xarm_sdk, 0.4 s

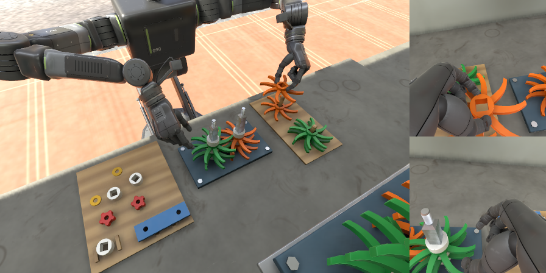R 560 -103 139, 16 48 -87, 95 -32 0, 33, tips 16 14 124, 16 80 125, 7 43 70, -10 40 61, -22 39 55. L 518 282 158, 8 -49 -87, -99 -16 0, 20, tips 15 -23 124, 15 -71 125, 7 -44 64, -10 -41 57, -21 -41 52. Base. Camera 905 -222 626, -54 26 -80, 46 89 -1
right.set_servo_cartesian([560.3, -102.6, 139.5, -179.9, -30.1, 71.4])
right.set_gripper_position(289)
right.move_thumb(15.6, 14.0, 124.2)
right.move_index(15.5, 80.1, 125.4)
right.move_middle(6.6, 43.0, 70.4)
right.move_ring(-9.6, 40.2, 61.3)
right.move_little(-21.6, 39.3, 54.9)
left.set_servo_cartesian([517.8, 281.8, 158.4, -180.0, -29.9, -80.5])
left.set_gripper_position(177)
left.move_thumb(15.3, -22.5, 123.8)
left.move_index(15.2, -71.1, 124.8)
left.move_middle(6.6, -43.9, 63.9)
left.move_ring(-9.7, -41.0, 57.3)
left.move_little(-21.5, -40.7, 52.0)
base.move(0.0, 0.0, 0.0)

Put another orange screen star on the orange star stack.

right.set_servo_cartesian([556.2, -191.8, 115.4, -179.8, -30.1, 58.3])
right.set_gripper_position(297)
right.move_thumb(14.6, 13.7, 124.2)
right.move_index(15.6, 80.4, 125.5)
right.move_middle(6.6, 44.0, 73.4)
right.move_ring(-9.6, 40.1, 64.4)
right.move_little(-21.6, 39.5, 57.8)
left.set_servo_cartesian([537.0, 218.8, 209.7, -180.0, -30.0, -80.5])
left.set_gripper_position(44)
left.move_thumb(16.7, -40.9, 119.1)
left.move_index(17.6, -52.6, 119.9)
left.move_middle(6.6, -44.7, 62.8)
left.move_ring(-10.6, -43.4, 55.5)
left.move_little(-21.6, -42.2, 50.6)
